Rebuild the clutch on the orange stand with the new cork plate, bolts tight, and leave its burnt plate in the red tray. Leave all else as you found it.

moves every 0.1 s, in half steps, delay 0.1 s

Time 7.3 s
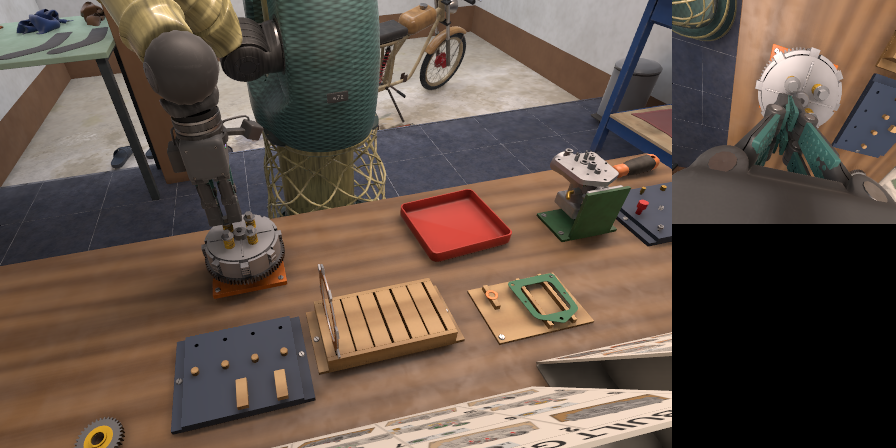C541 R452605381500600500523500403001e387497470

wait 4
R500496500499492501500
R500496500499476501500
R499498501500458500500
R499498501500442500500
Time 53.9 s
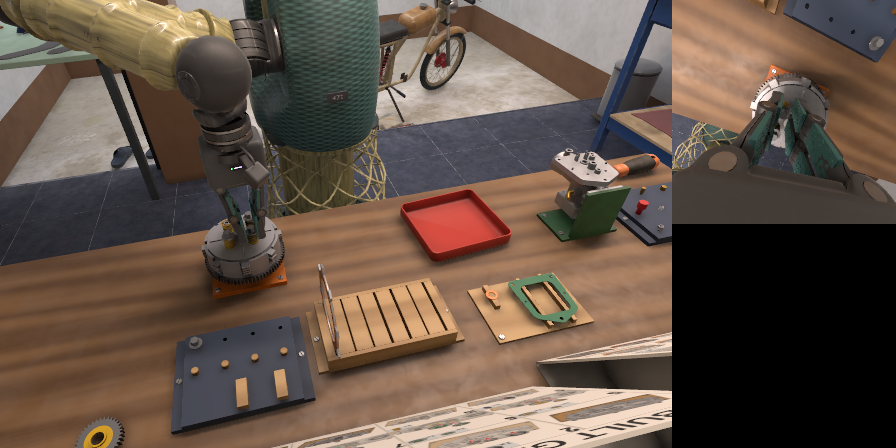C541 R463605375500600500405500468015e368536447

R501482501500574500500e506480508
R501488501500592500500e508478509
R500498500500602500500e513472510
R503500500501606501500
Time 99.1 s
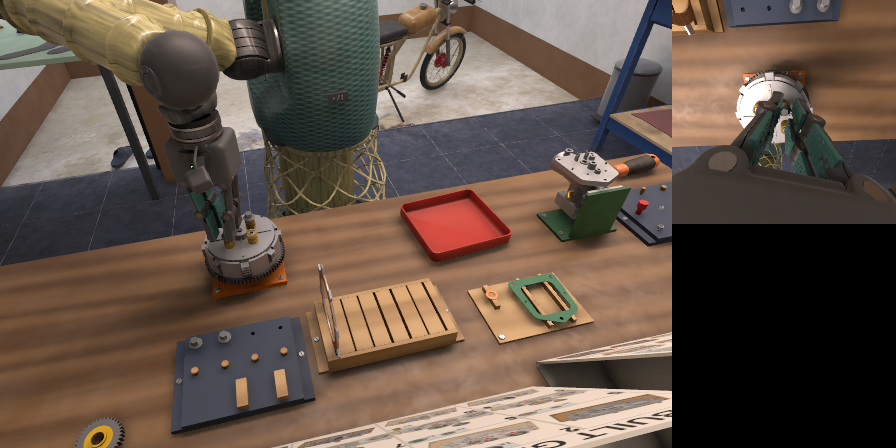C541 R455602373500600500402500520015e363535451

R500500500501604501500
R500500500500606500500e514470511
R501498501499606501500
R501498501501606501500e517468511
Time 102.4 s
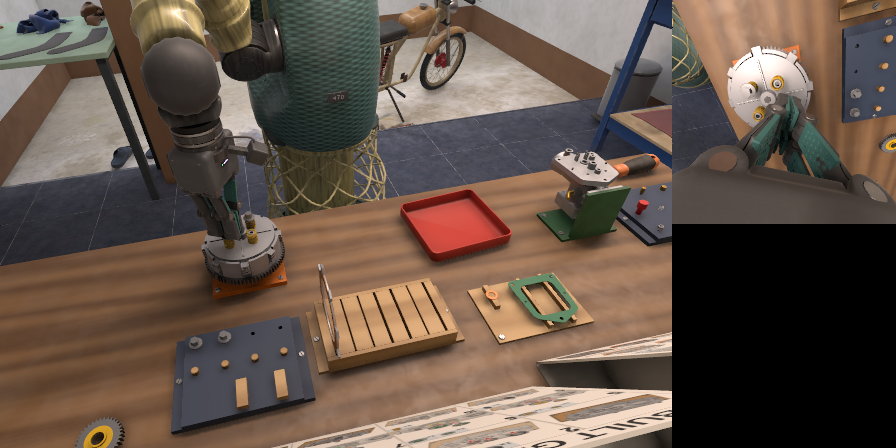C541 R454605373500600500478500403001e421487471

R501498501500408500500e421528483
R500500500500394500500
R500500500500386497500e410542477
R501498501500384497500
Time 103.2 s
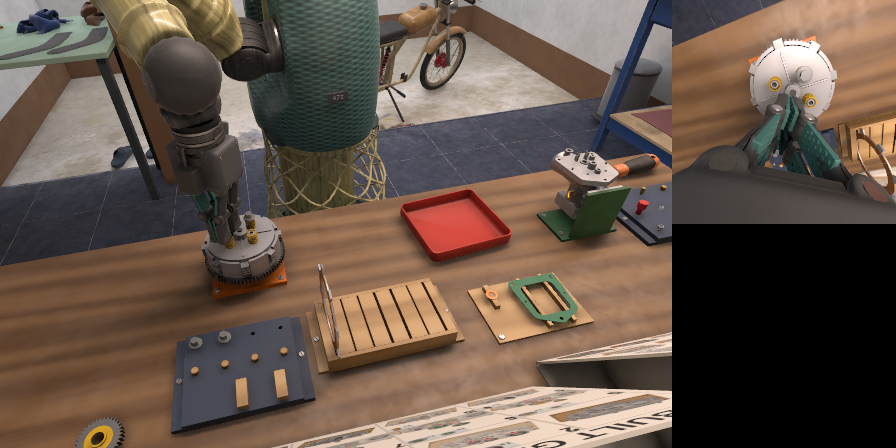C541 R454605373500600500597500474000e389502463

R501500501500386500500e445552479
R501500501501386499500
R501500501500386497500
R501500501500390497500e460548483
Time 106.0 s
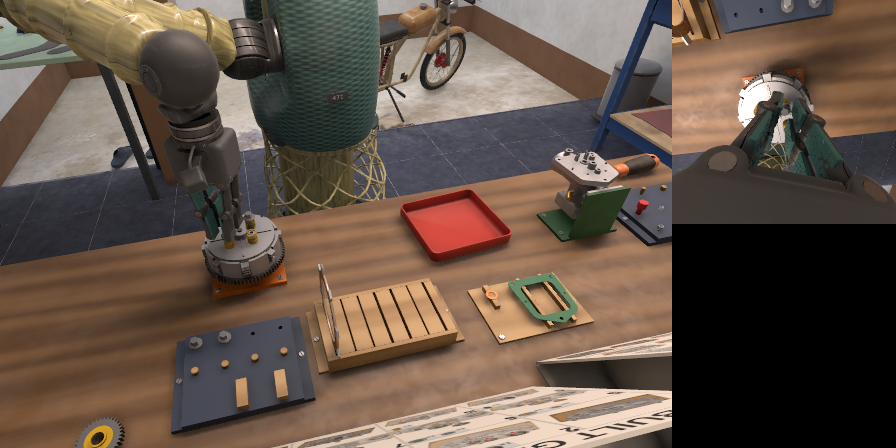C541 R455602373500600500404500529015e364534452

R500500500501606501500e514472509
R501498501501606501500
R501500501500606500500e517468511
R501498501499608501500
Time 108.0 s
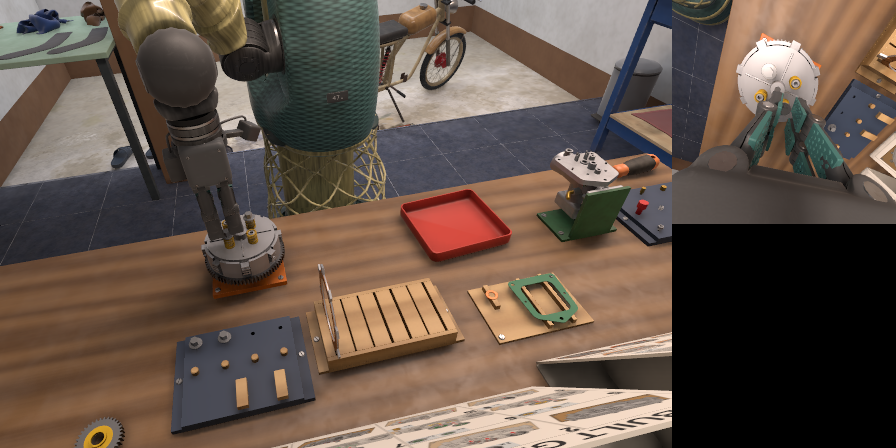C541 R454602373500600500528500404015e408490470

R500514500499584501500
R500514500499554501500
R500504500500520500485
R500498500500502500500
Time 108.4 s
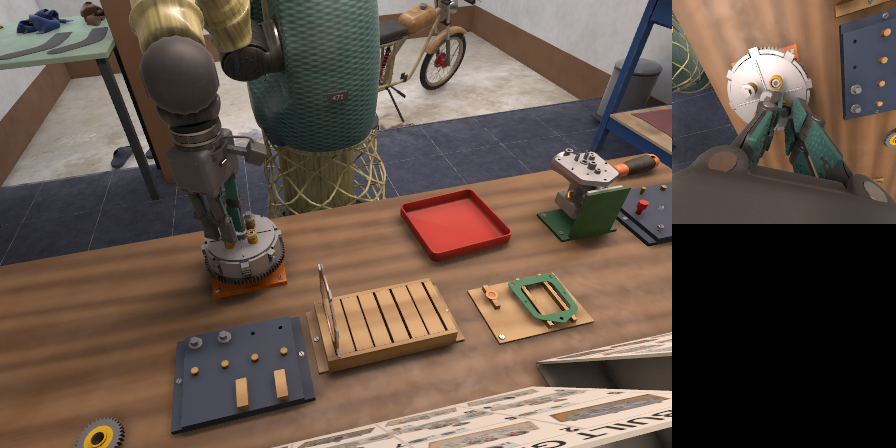C541 R454605373500600500466500406015e423486472

hold
hold
hold
hold
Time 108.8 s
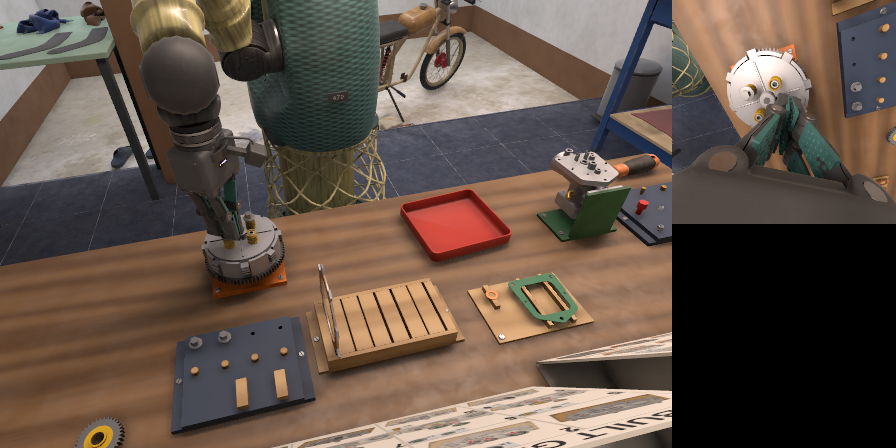C541 R454604373500600500465500406001e423486472

R500500500500484500500e480504497
R501500501500466500500
R500500500500446500500
R500500500500428500500e436520487
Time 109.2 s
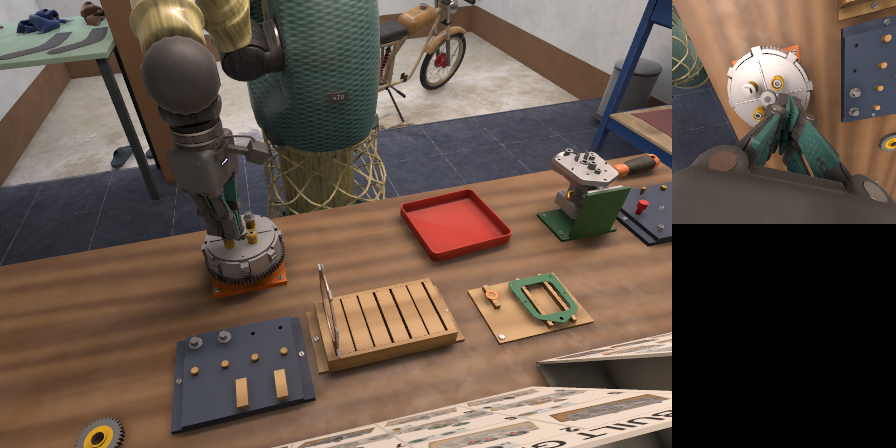C541 R454604373500600500477500403001e420487471

R501500501500408500500
R499500501501392499500e412536480
R501500501501386499500
R501500501500384497500e414548476
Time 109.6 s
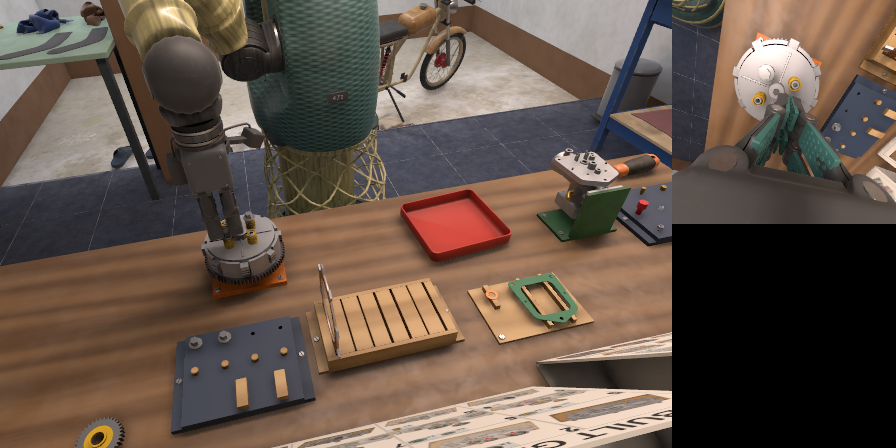C541 R454604373499600500542500409001e405492468

R501500501500384497500
R500500500501386499500e425554476
R501500501501386499500
R501500501501384499500e441554477
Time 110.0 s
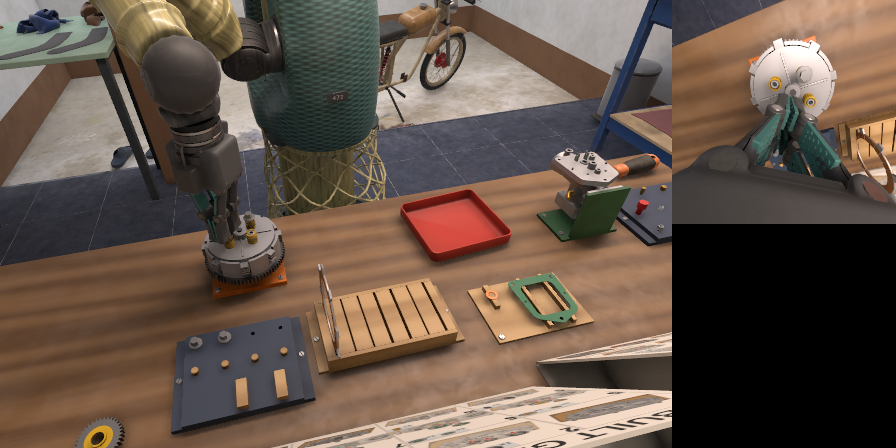C541 R454604373499600500597500474000e388502463

R501500501499386499500
R501500501499390499500e455550480
R503500500500392500500
R503500500501390499500e463548480
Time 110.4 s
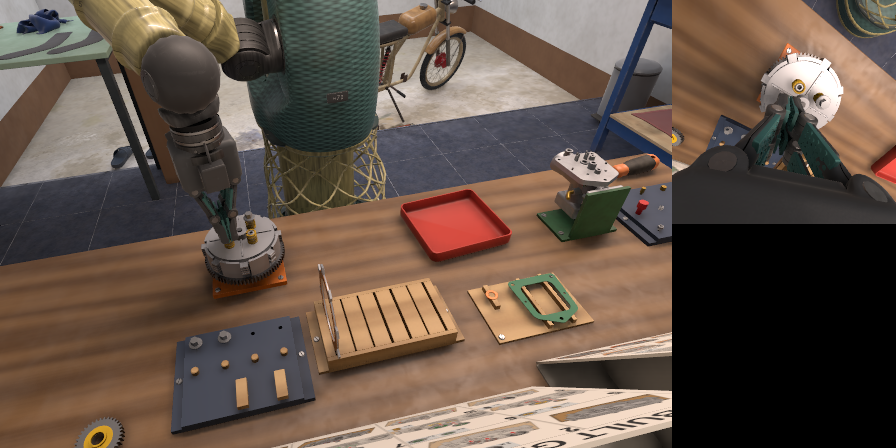C541 R454604373500600500583501556000e377513459

R501500501501390499500
R501500501499390499500e469542486
R501500501499392499500
R501500501501394499500e476540487
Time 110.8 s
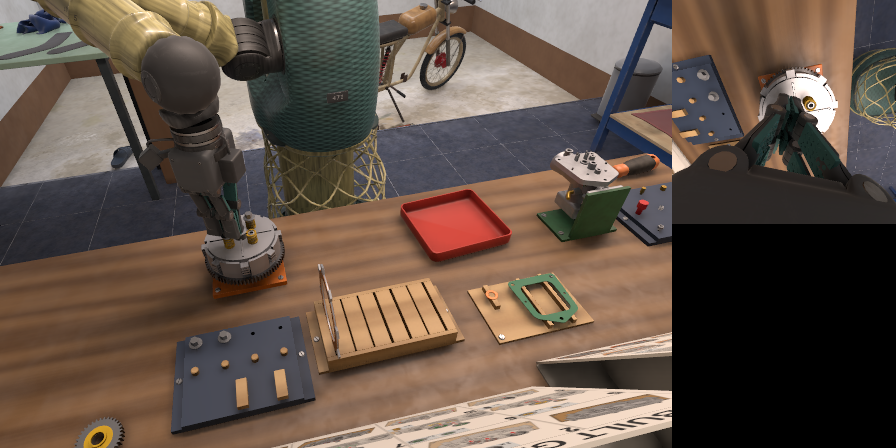C541 R454604373499600500514500599000e370522455

R501500501501396499500
R501500501501396499500
R501500501499396499500e483534489
R501500501499394499500
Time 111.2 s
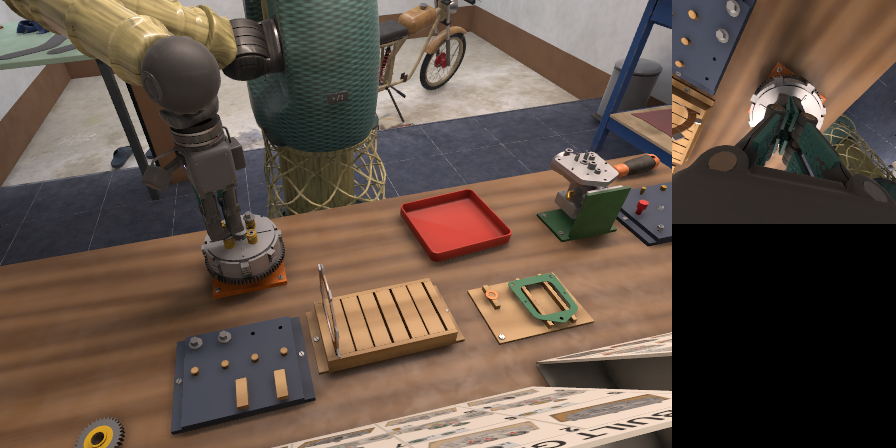C541 R454604372500600500440500580000e366530453

R500500500501398499500
R501500501501408499500e489528489
R501500501500422500500
R501500501500440500500
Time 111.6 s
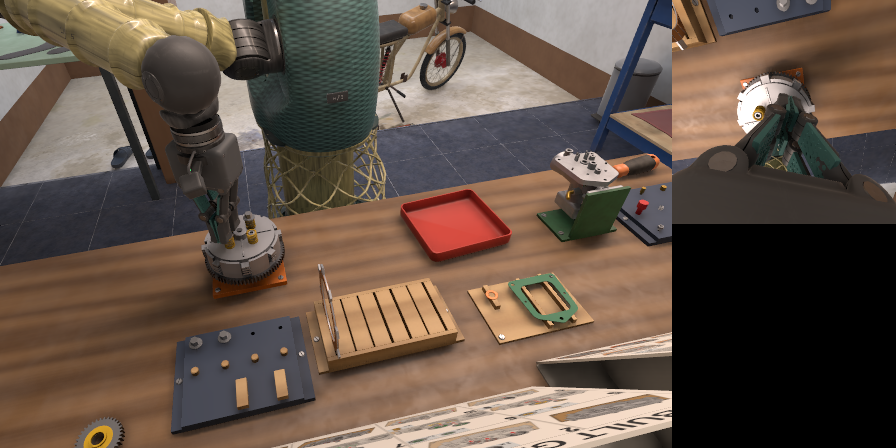C541 R455604372500600500401500516000e363536451

R501500501500458500500
R501500501500478500500
R500500500500494500510
R500500500500500500509
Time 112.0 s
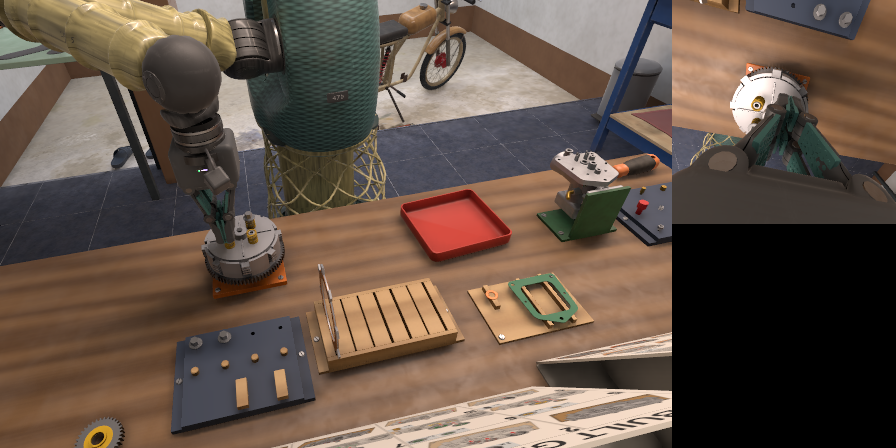C541 R455604373500600500401500483000e362538450

R501500501
hold
R501496501500508500500
R501490501500536500500e503494503
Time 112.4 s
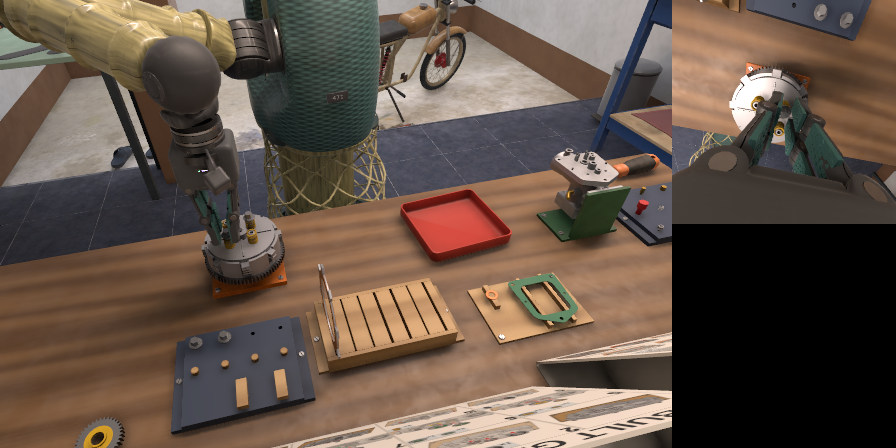C541 R455604373500600500401500483015e362538450

R500486500500568500500e506486506
R500488500500590500500e508476509
R501494501500602500500e511472509
R501500501500606500500
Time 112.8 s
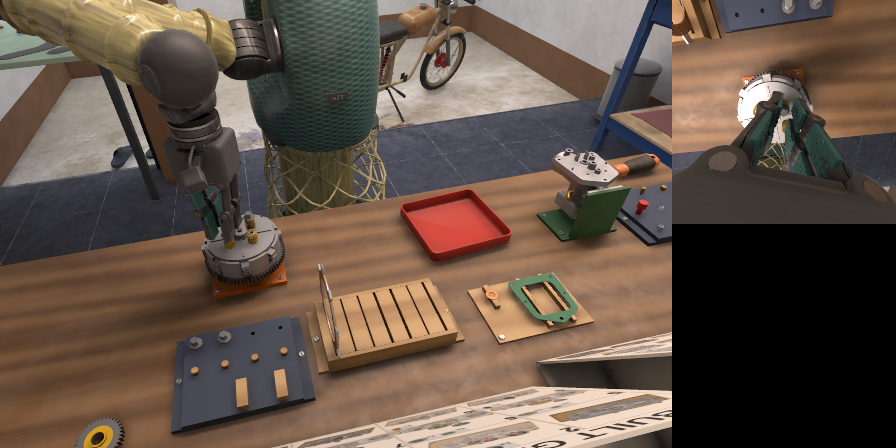C541 R454602372500600500404500528015e363535451

R501500501500606500500
R501498501501606501500e516470510
R501498501501606501500
R500500500500606500500
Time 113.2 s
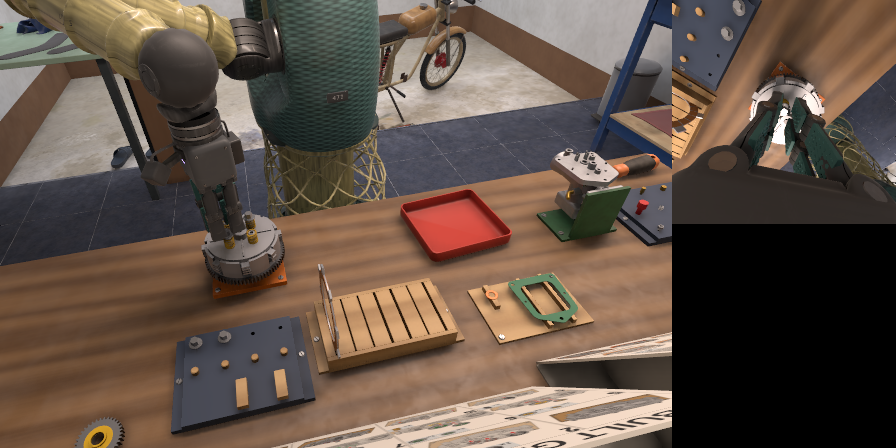C541 R455602373500600500453500588015e366528454

R500498500500606500500e521464513
R501496501501606501500
R501500501501610501500e528462514
R501498501499612501500
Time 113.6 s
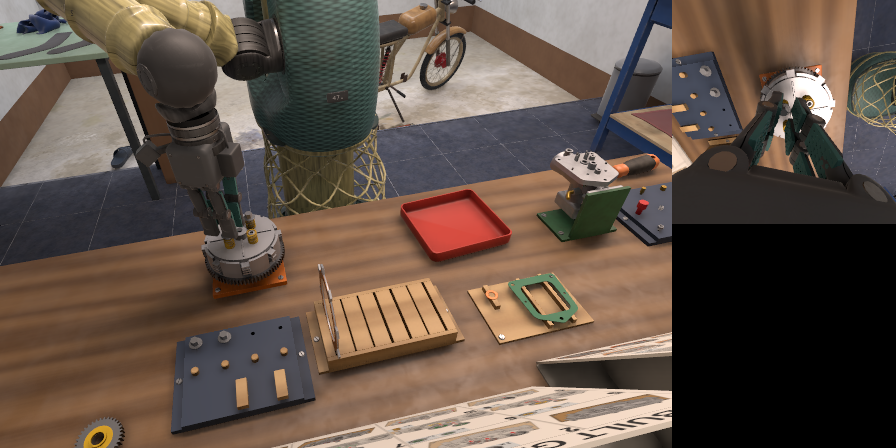C541 R454602373500600501531499595015e371520456

R501498501499612501500e534456517
R501496501500610500500
R500500500501612501500e542454517
R500500500501612501500
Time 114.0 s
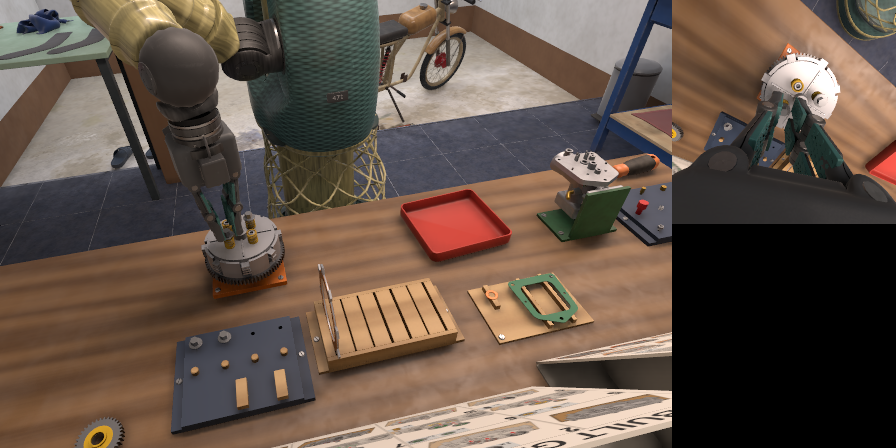C541 R454602373500600500591500540015e379510460

R501498501500612500500e555452521
R501496501500610500500
R500498500500612500500e564454521
R501498499501612501500e568456520
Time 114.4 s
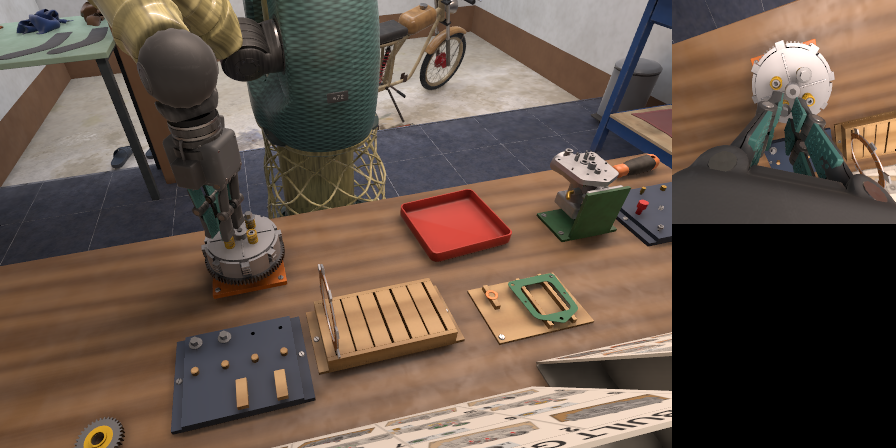C541 R454602373500600500591500458015e391500465

R501500501501612501500
R501498501500612503500e579460523
R501498501499610501500
R500506500500600500500
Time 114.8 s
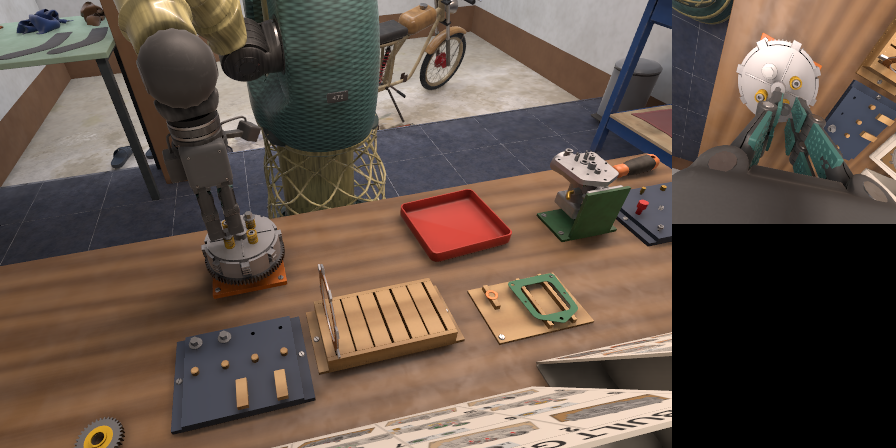C541 R454602373500600500529500404015e407491469

R500514500500588500500e571482509
R500514500500558500500
R499506501500524500485
hold
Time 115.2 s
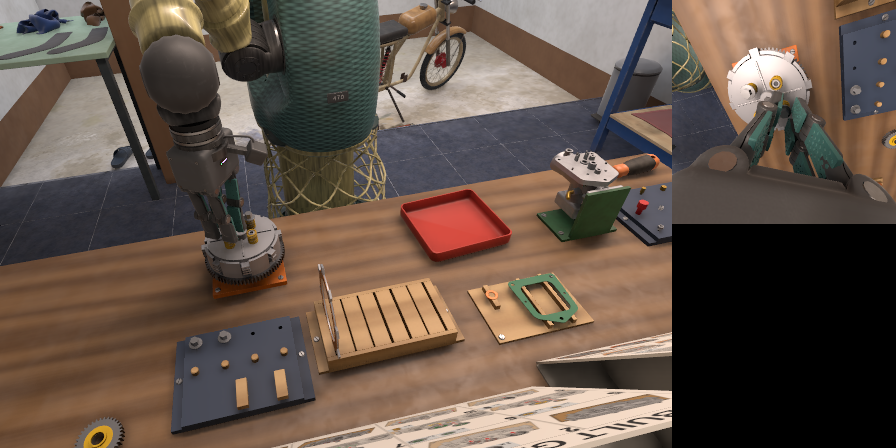C541 R454604373500600500467500406015e421487472

hold
hold
hold
hold
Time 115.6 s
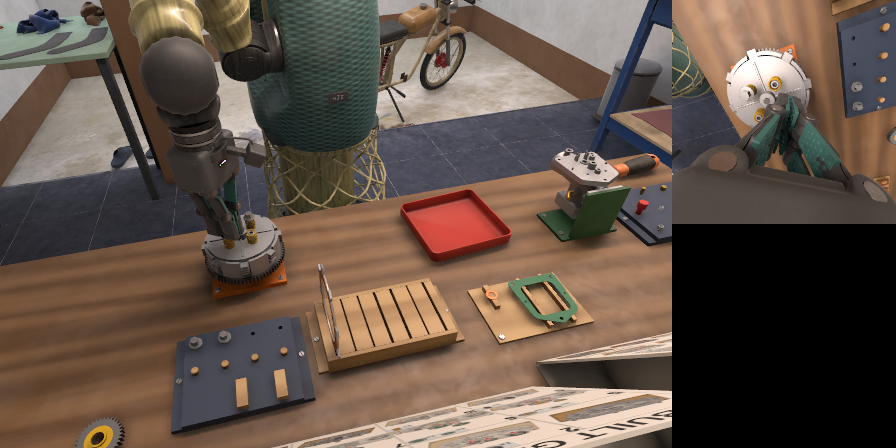C541 R454605373500600500465500406001e421486472

R500498500500482500500
R500498500500464500500
R500498500500446500500e456512490
R500498500500428500500
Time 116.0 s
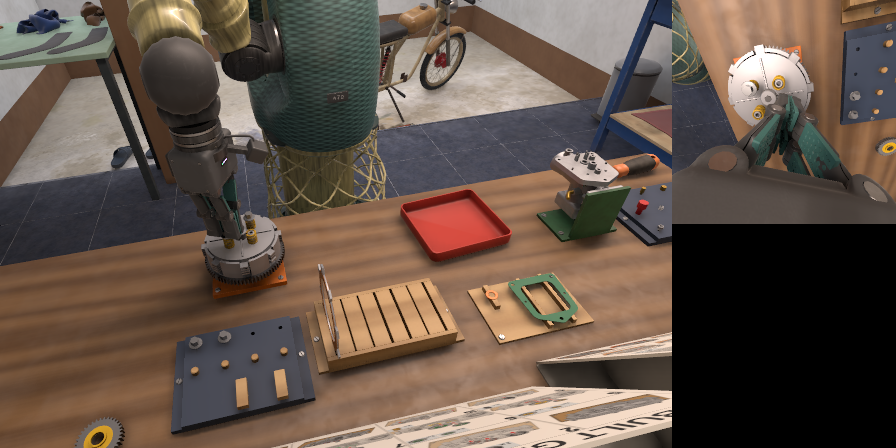C541 R454605373500600500482500402001e419487471

R501498501500408500500e424528483
R501498501499392499500
R500500500500386497500e412544477
R501500501501386499500
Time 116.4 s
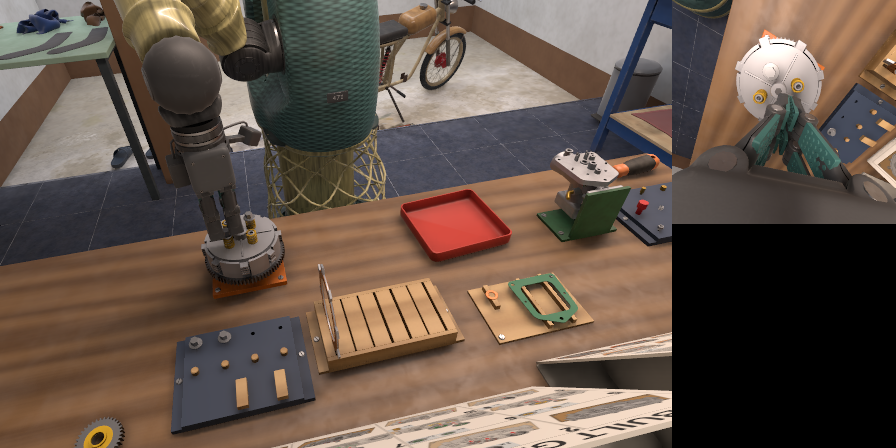C541 R454605373499600500552500415001e404492468

R501500501501386499500e424550477
R501498501500384500500
R500500500501384499500e434554476
R503500500501386499500
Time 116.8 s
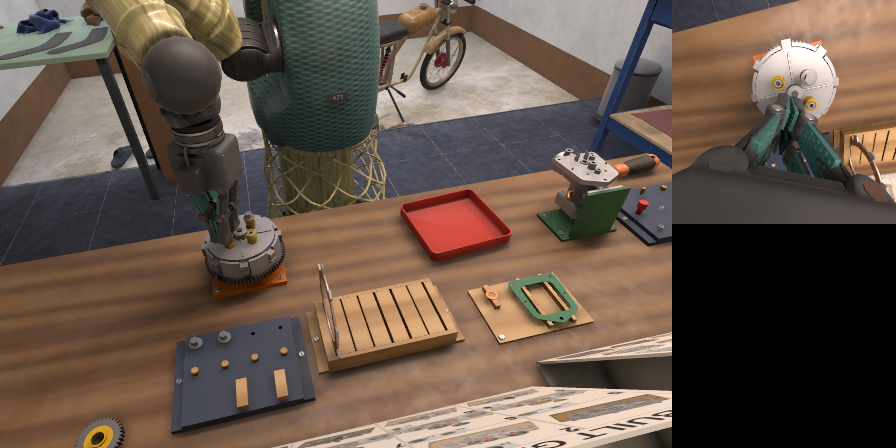C541 R454604373499600500599501485000e388503463

R503500500500386497500e446554480
R501498501499390499500
R500498503500390500500e459548482
R501500501500392500500
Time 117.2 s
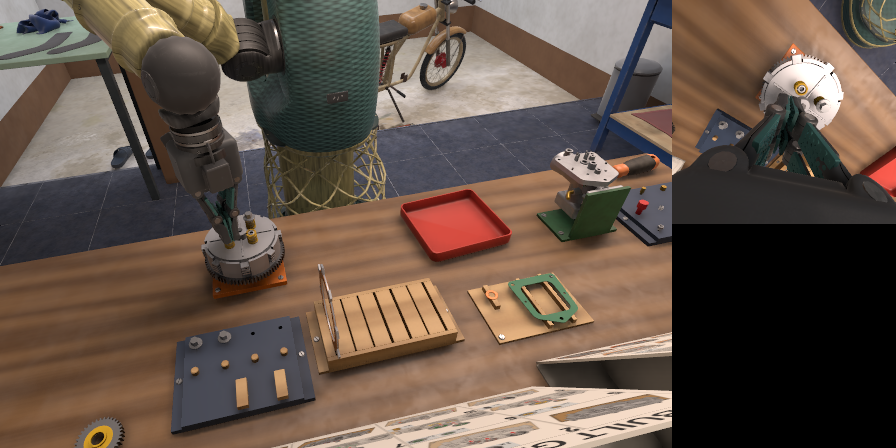C541 R454604373500600500577501564000e377513459

R501500501501390499500e466546483
R501500501501390499500
R501500501501390499500e475540486
R501498501499394499500
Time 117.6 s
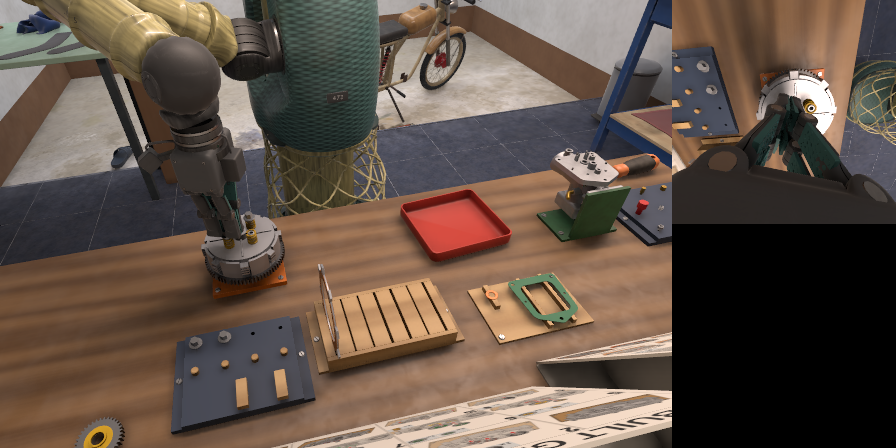C541 R454604373499600500504500600000e370523455

R501498501499396499500e479536487
R501498501501394499500
R501498501501396499500
R501498501500396500500e484534490
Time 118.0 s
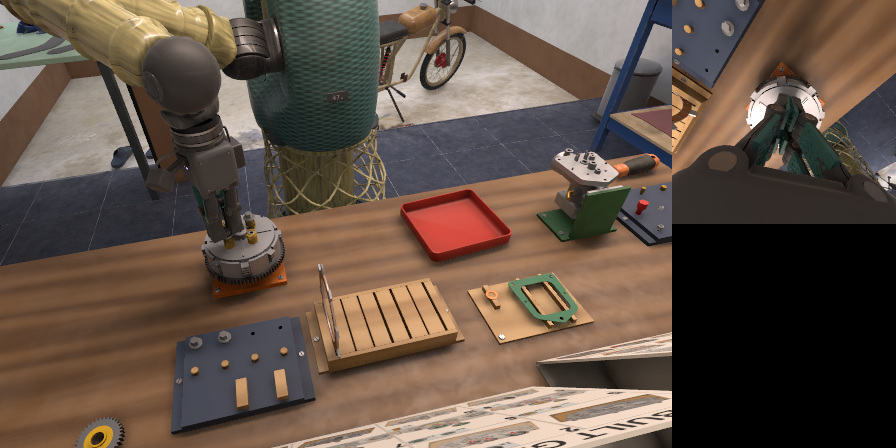C541 R454604372500600500432500573000e366530452

R501498501500398500500
R500498500501408499500
R501498501501422499500
R501498501500440500500e492518494
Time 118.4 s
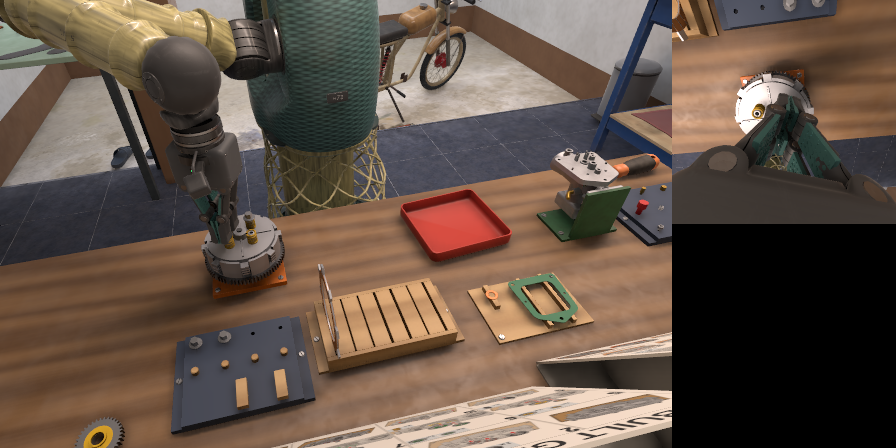C541 R454604372500600500400500510000e363536451

R501500501500458500500
R500498500500478500500
R501492501
hold
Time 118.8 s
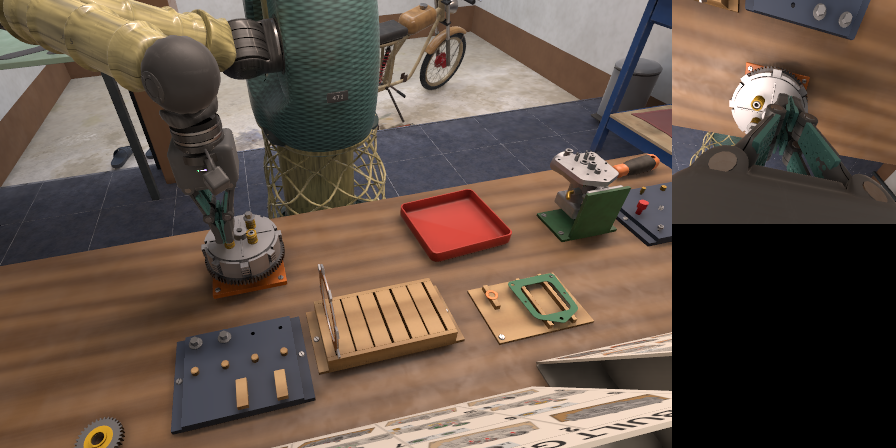C541 R454604372500600500401500483000e362539450

R501498501500500500500
hold
hold
R501476501
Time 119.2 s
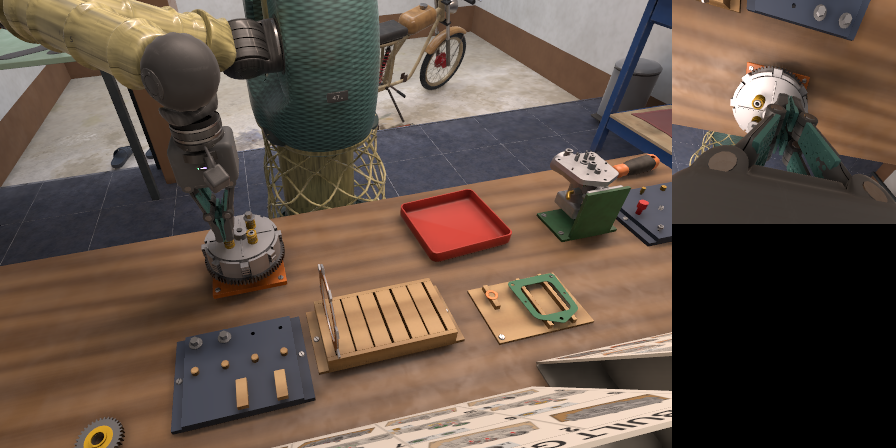C541 R454603373500600500401500483000e362539450

R504456496
R511460475500502500500
R520478449
R528500424500504500500e559500461
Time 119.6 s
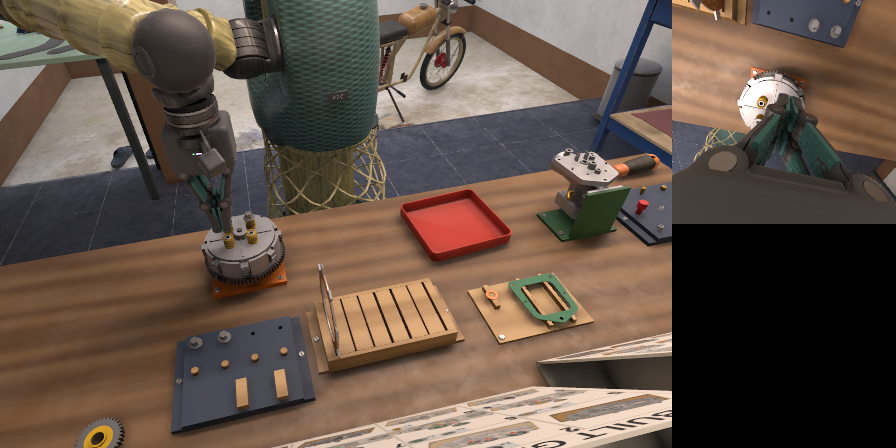C541 R456596369500600500401500484000e365536450

R536514408500506500500e571510449
R537522401497506500500e579514446
R536530405497504500500e578516451
R527554431497502500500e554526461
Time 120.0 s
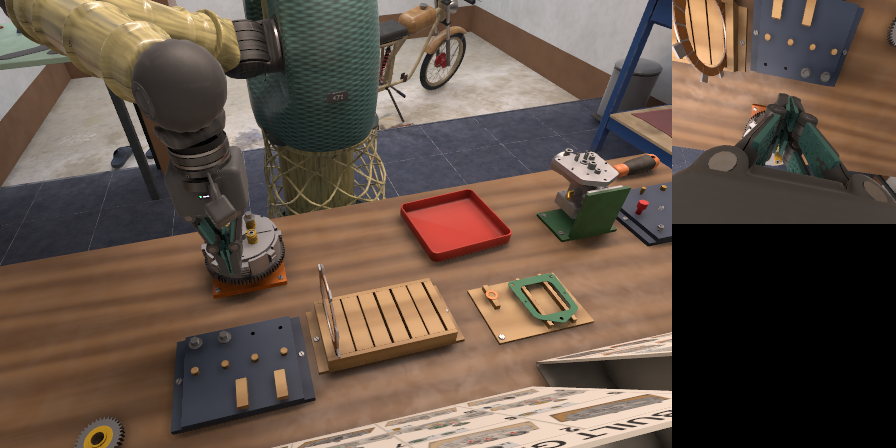C541 R463600349500600501401500488000e380537439

R517578458497502500500e527534470
R506580483
R500564497
R500534503
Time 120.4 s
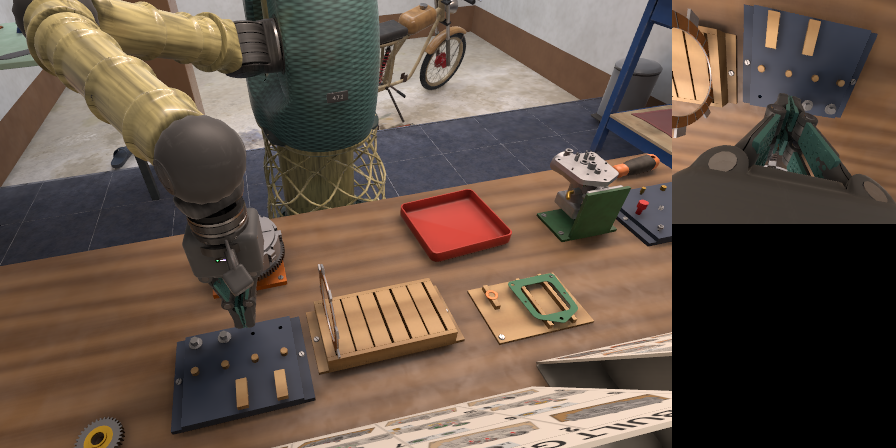C541 R466615341500600501401500489000e388543432

R501512501
R501502501
hold
hold
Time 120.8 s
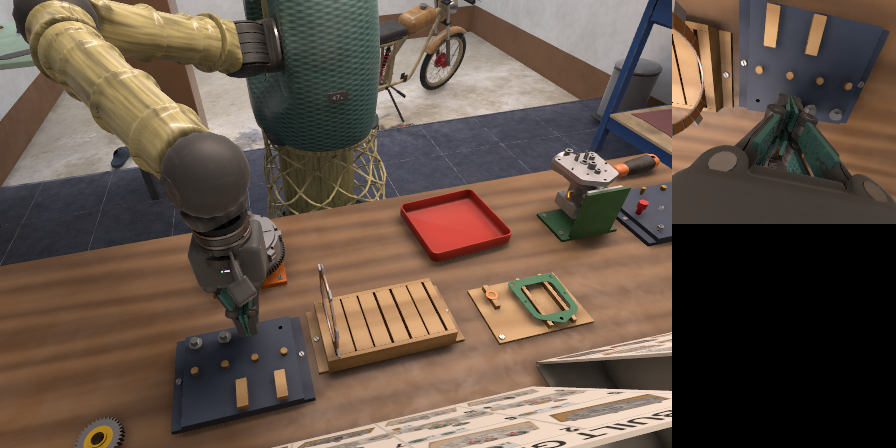C541 R466618341500600500401500489000e388545432

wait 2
R501510501
R501520501
R500526500
R500526500
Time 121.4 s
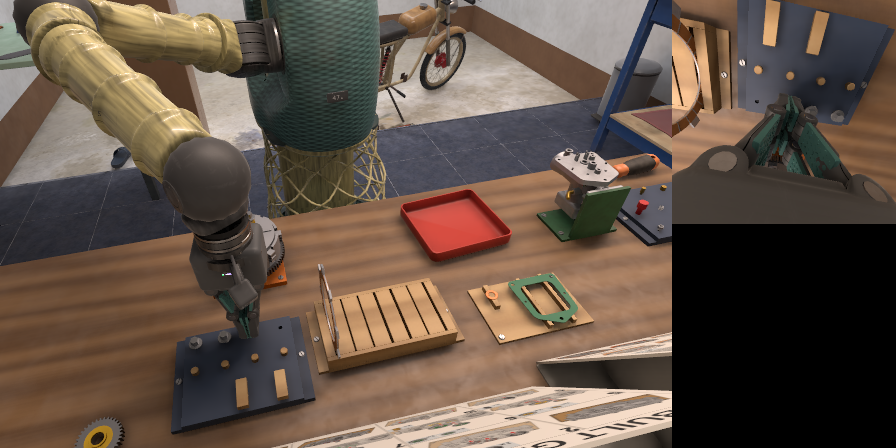C541 R466620341500600500401500489000e388545431

R501516501
hold
hold
hold
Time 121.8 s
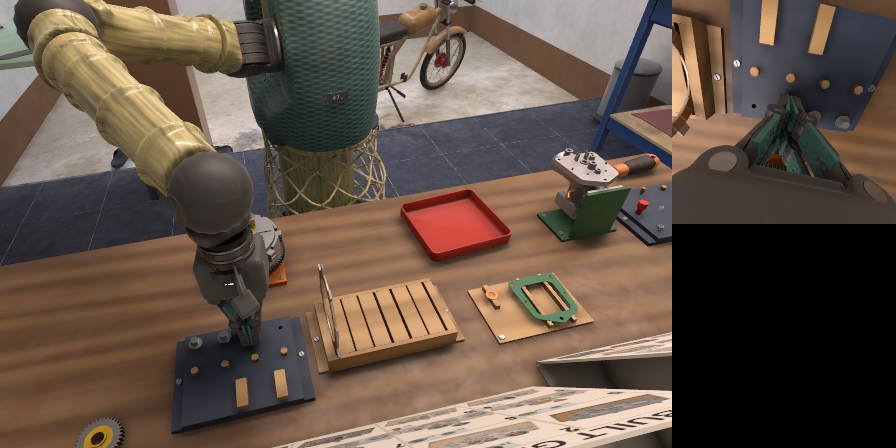C541 R466624341500600500401500489000e388547431

R501500501500500500512
hold
hold
hold
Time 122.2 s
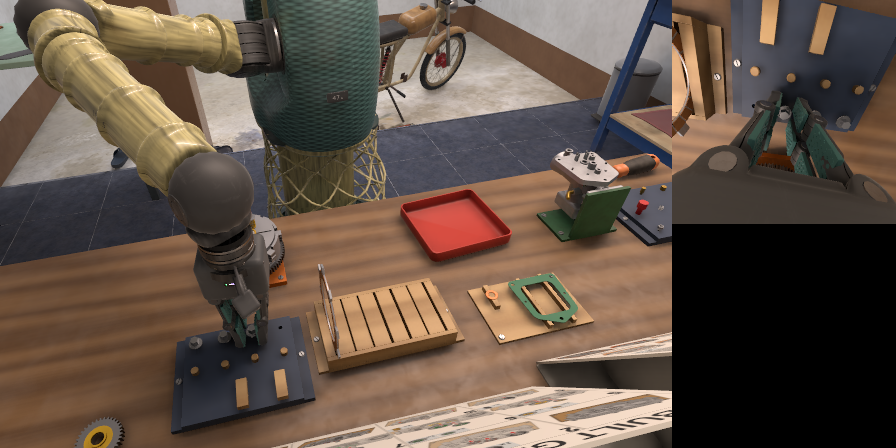C541 R466624341500600500401500489018e388547431

R500480500
R500450500e499488507
R501424501500502500500e501478510
R500412503500506500500e504468513
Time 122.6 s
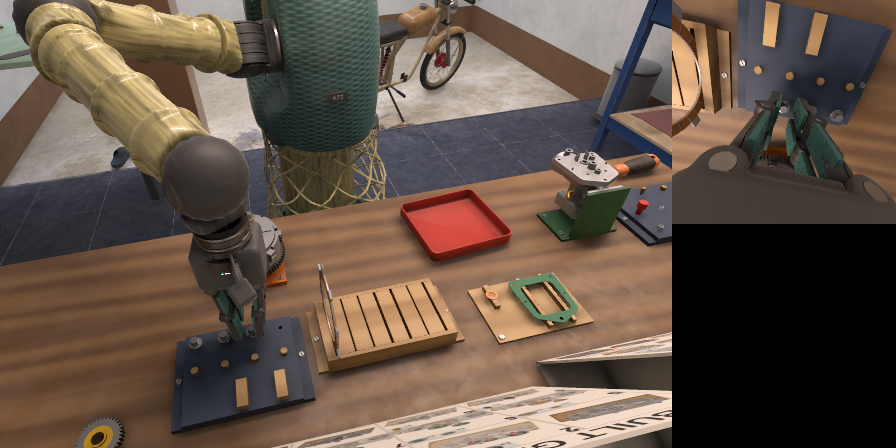C541 R466617341500600500401500489018e388545432

R501420510500528500510e503464517
R500450523500566500500e497464520
R497472531501592501500e493462524
R496484533501598501500e491464523
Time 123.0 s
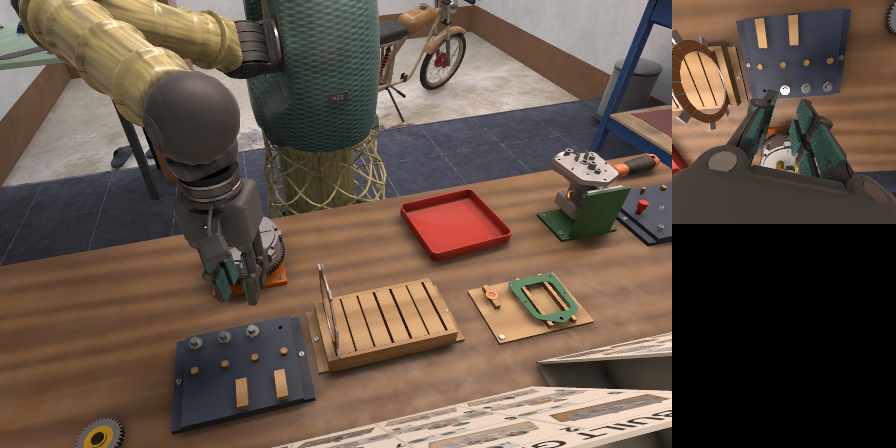C541 R466603344500600500403500523028e388538435

R499492533501598501500e491466523
R497494531500598500500e493466524
R497494531500598500500e496464527
R497494534501600501500e499462527
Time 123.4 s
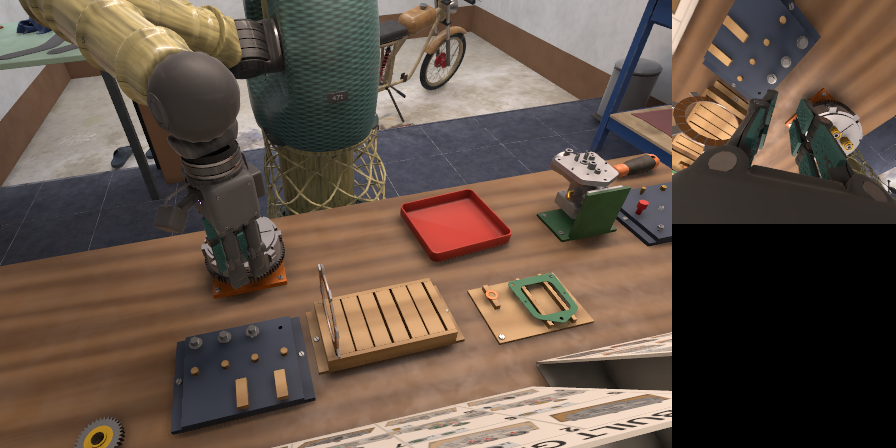C541 R465601351500600500444501583028e386530441

R497494534501602501500e501460527
R497494534501602501500e503458528
R497494534500602500500e506456531
R500492534500602500500e510454533
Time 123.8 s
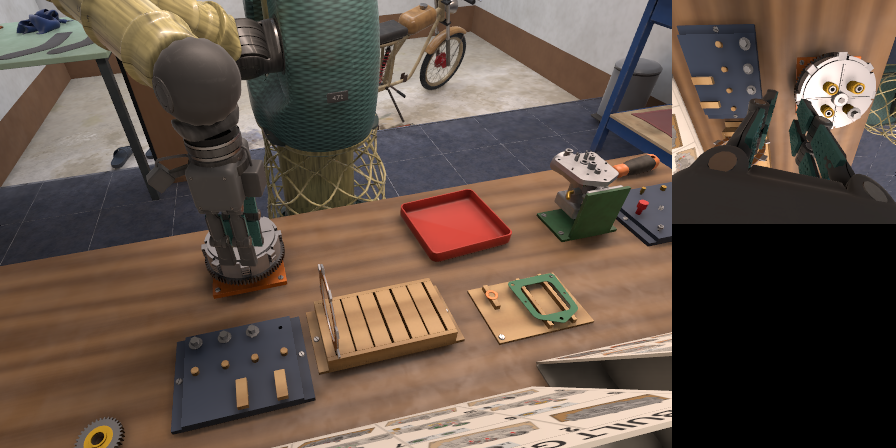C541 R464600358500600500517500599028e385521447

R499492535501606501500e514452534
R497494534503608500500e520448537
R497494534501608499500e523448540
R496492535500608500500e528446542
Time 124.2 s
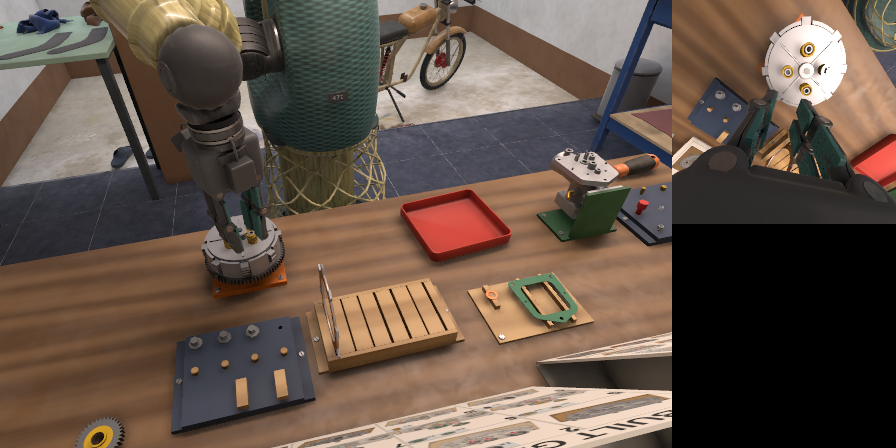C541 R463599366500600500583500556028e388511454

R497492537501610501500e535442544
R497492537501612501500e545440545
R497494537501612501500e552440550
R497494537501612501500e559442551
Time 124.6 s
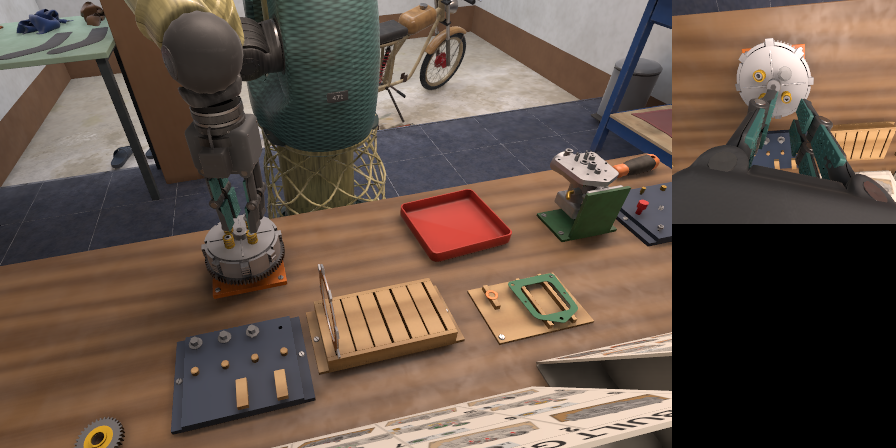C541 R462598374500600500597500477028e396498464

R497492537501614501500e566442552
R497494537500610500500e572446552
R499502533500596500500e568458543
R499508524500576500500e558472530
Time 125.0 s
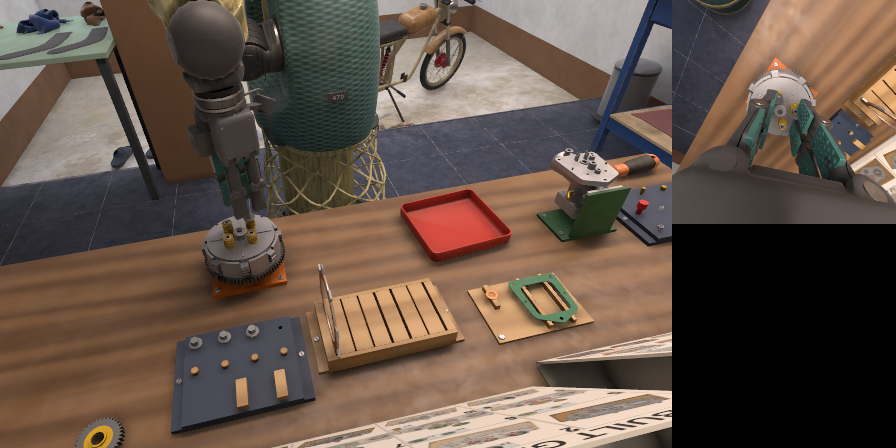C541 R462597382500600499549499413028e410486475

R497510511501540501500
R499506504501512501500
hold
hold
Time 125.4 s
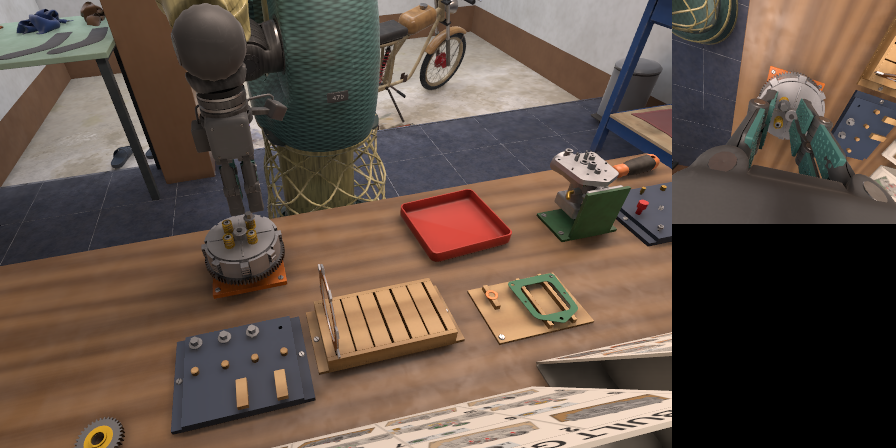C541 R461599384500600500524500403028e418482479

hold
hold
R500512500500500500487
R497524500
R497530500
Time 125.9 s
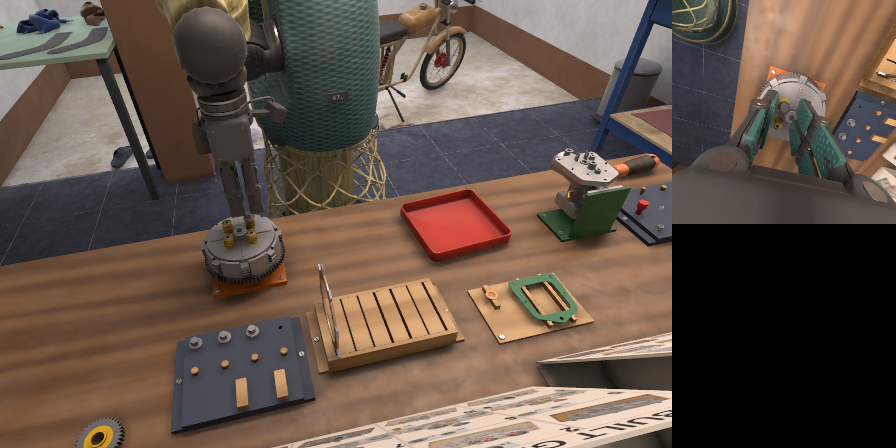C541 R461601384500600500524500403020e418482479

R500526500
R501516501
hold
hold
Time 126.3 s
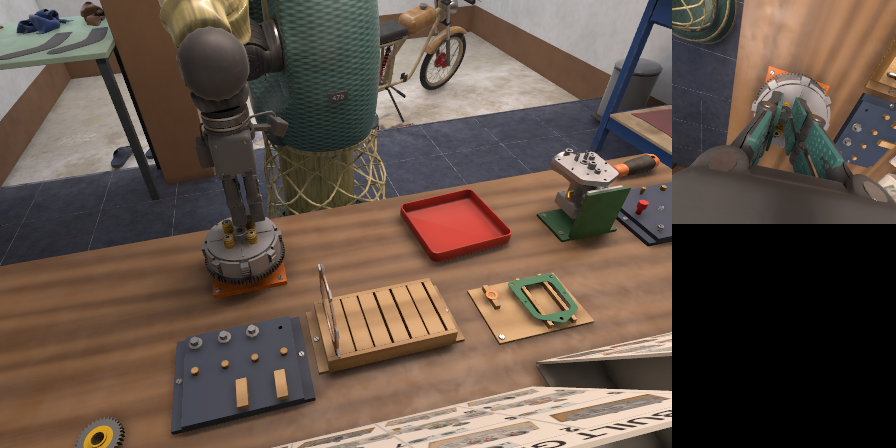C541 R461605384500600500524500403015e419483477

R500498500500500500485
hold
hold
hold
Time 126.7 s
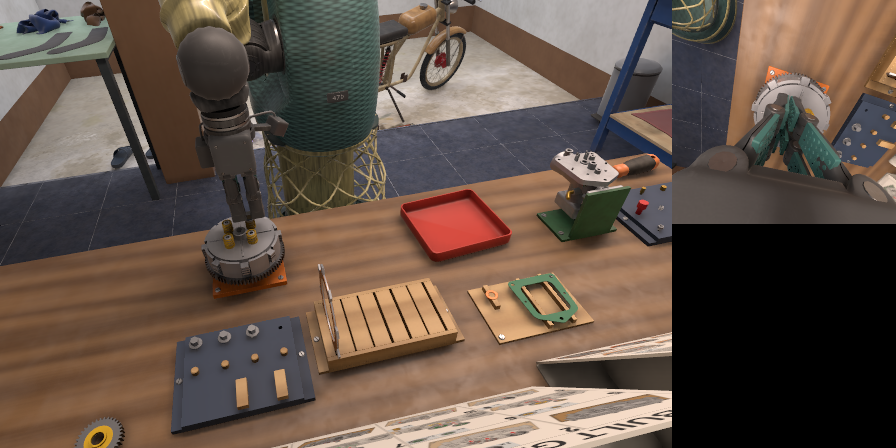C541 R461605384500600500524500403001e419483477

hold
hold
R500498500500484500500
R500498500500466500500
R500500500499446499500e448518487
